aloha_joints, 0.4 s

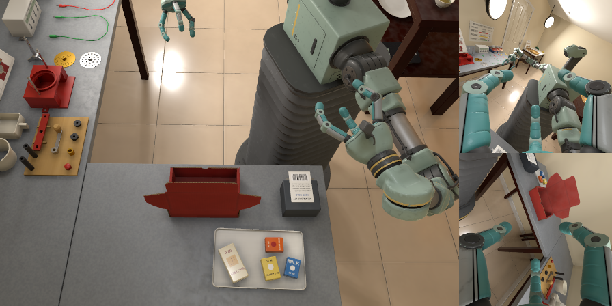R joints 29 65 -16 102 153 -92 24, 435 -277 273, 11 87 -47, 87 14 48, 89, tips 0 -53 147, 45 26 147, -45 26 147. L joints 7 85 36 95 -42 111 -117, 269 367 593, -3 -100 -6, -55 -3 83, 83, tips 0 50 147, 43 -25 146, -43 -25 146. Torso joints 488. Base. Camera 697 699 1236, -21 -42 -88, -92 39 4
[0.117, 1.478, 0.632, 1.662, -0.733, 1.944, -2.039, 0.59, 0.000, 0.050, 0.147, 0.043, -0.025, 0.146, -0.043, -0.025, 0.146, 0.510, 1.138, -0.284, 1.788, 2.664, -1.604, 0.423, 0.62, 0.000, -0.053, 0.147, 0.045, 0.026, 0.147, -0.045, 0.026, 0.147, 0.488, 0.000, 0.000, 0.000]

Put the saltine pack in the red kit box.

[0.003, 1.376, 0.558, 1.607, -0.567, 1.749, -1.977, 0.58, 0.000, 0.050, 0.147, 0.043, -0.025, 0.146, -0.043, -0.025, 0.146, 0.509, 1.138, -0.284, 1.789, 2.664, -1.604, 0.423, 0.63, 0.000, -0.052, 0.147, 0.045, 0.027, 0.147, -0.045, 0.027, 0.147, 0.488, 0.000, 0.000, 0.000]
